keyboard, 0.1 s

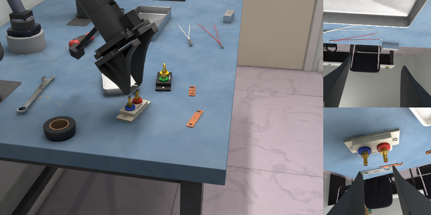R -64 348 679, 54 80 -26, 43 0 90, 45. L -37 289 1257, 74 65 -20, 34 -10 93, 75. Camera 410, -1 51 86, 100 1 0

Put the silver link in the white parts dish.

R> r1 x3
